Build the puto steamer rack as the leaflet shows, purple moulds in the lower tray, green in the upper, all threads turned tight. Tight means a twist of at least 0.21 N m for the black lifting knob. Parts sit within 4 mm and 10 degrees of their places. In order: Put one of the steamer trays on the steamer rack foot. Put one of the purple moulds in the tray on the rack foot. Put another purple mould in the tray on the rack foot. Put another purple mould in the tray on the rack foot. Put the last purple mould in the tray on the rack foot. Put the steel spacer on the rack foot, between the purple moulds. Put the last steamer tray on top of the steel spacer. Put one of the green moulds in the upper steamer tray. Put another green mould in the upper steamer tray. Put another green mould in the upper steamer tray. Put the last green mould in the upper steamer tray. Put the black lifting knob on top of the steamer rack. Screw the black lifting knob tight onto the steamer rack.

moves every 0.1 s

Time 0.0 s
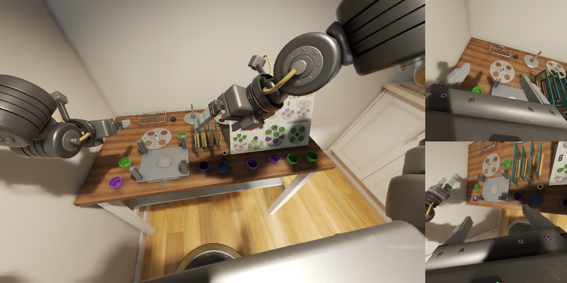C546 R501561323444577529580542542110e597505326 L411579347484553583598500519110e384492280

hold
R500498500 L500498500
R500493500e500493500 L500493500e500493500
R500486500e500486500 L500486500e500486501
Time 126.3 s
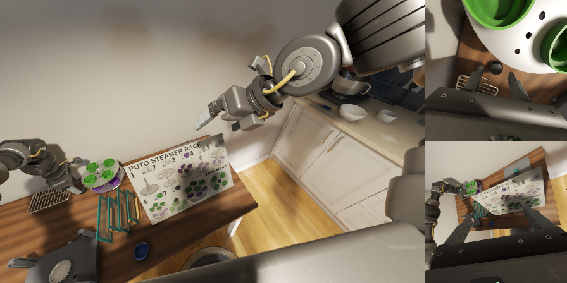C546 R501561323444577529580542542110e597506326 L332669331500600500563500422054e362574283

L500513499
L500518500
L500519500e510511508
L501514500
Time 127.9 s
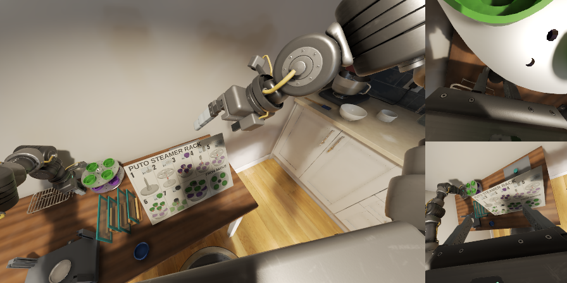C546 R501561323444577529580542542110e597506326 L332676331500600500563500422031e366579287

L500481500500497500500
L500472499500496500500
L501462498500493500500
L503455496500490500500
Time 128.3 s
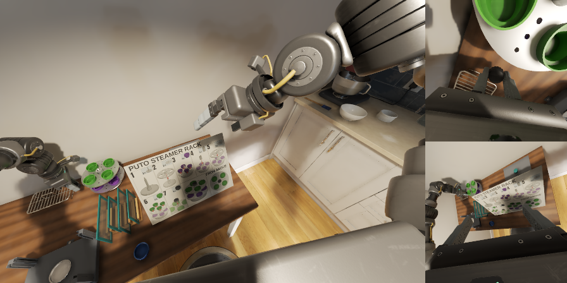C546 R501561323444577529580542542110e597506326 L333663330500600501569501428031e359571281

L506455493500487500500
L509460489500484499500e481473479
L511466488499484499500e487473480
L511471488499485500500e489476484
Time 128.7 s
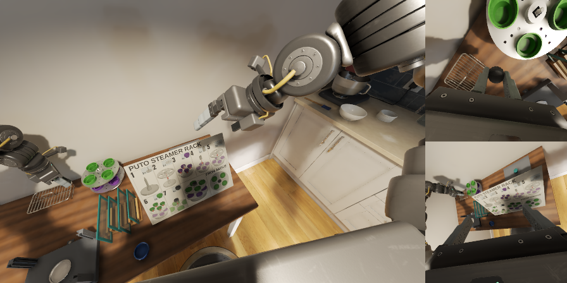C546 R501561323444577529580542542110e597505326 L336646326500600501584501445031e351558272

L508478490499488500500e493482487
L505486494500492499500e496486492
L503493497500484499500e498490497
L501498500500466500500e500492501
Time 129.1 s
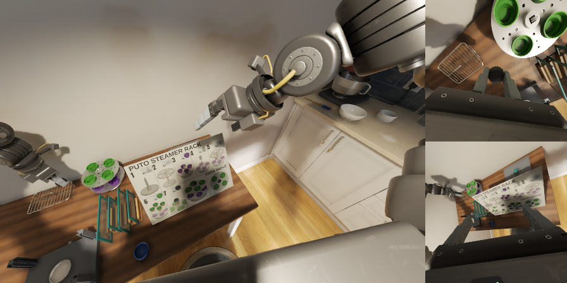C546 R501561323444577529580542542110e597505326 L338641324500600500594500466031e349552268

L500500500500452500500
L500499500500448500500e499500500
Re500499500 L500500499500448500500e501498501
L500500501500447500500
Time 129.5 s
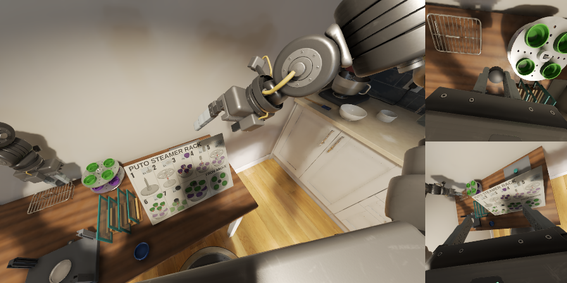C546 R501561323444577529580542542110e597506326 L338641324500600500591500541031e349551268

L500500500500447500500e501501500
L500500500500447500500e499497501
L500500500500448500500
L501500499500448500500e499500500
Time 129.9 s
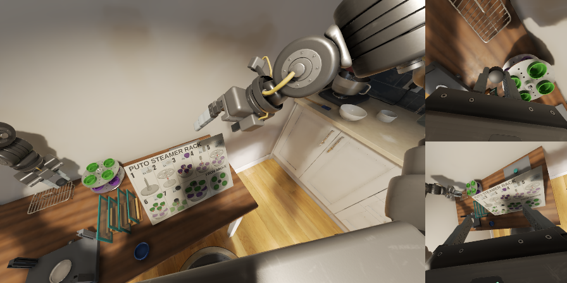C546 R501561323444577529580542542110e597506326 L338642324500600500535500593031e349552268

L500500499500448500500
L500499500500447500500e501499500
L500500500500447499500
L501499501500448499500e499499501
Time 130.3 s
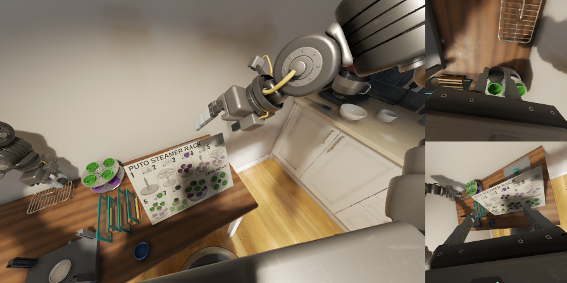C546 R501561323444577529580542542110e597505326 L338641324500600500460500592031e349552268

L500500500499447500500e500497502
Re500500501 L500500500500447500500
L500499499500447500500
L500499500500446500500e500500500
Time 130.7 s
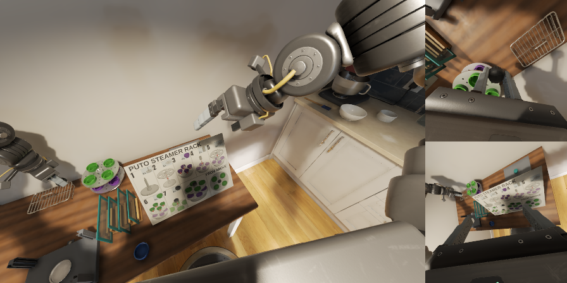C546 R501561323444577529580542542110e597505326 L338642324500600500407500536031e349551268

L500502499500447500500
L500499500500448500500e500500499
L502499501500458499500
L505499505500477500500
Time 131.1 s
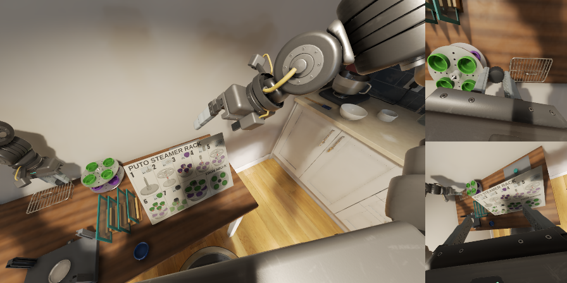C546 R501560323444577529580542542110e597505326 L339641324501600500405501470031e349551268

L510500509500488500500
L515500513500489500500e505499512
L519500518500486500500e509496517
L523500522500483500500e512496521
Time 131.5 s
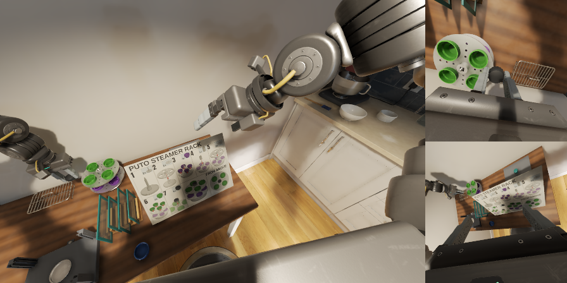C546 R501561323444577529580542542110e597506326 L346642331500600500412500453031e352552273

L526499524500482500500e512499523
L527499524500482500500
L525500522500483500500
L523500520500484500500
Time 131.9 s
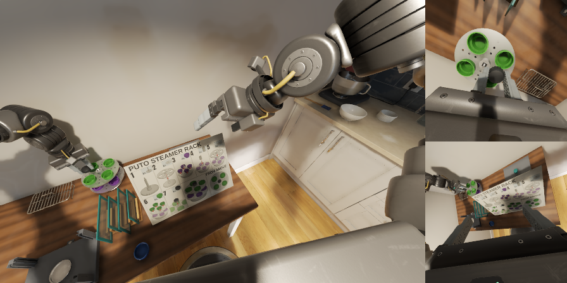C546 R501561323444577529580542542110e596506326 L356642341500600500427500431031e358552282

L518501516500486500500
L512504511501490500500
L506505506501494500500
L502504502500497500500
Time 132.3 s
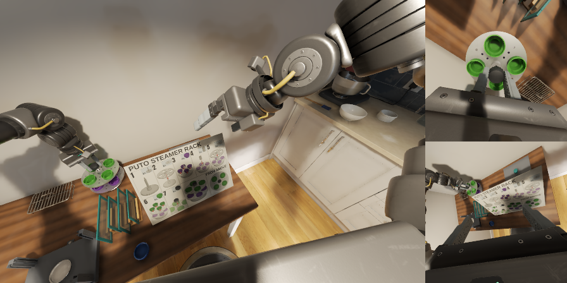C546 R501561323444577529580542542110e596506326 L361643345500600501437500422031e362554287

hold
L500501500500499500500
hold
hold
hold
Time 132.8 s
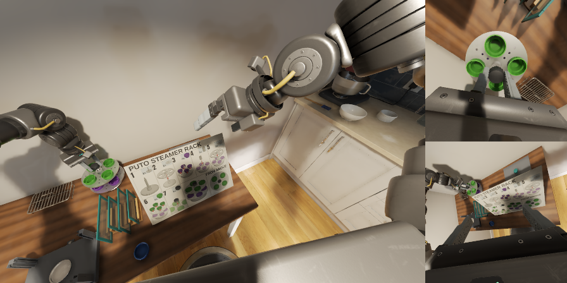C546 R501561323444577529580542542110e597506326 L361644345500600500438500421031e362555288

hold
L500500499
L500502499
L500504500
L500505500
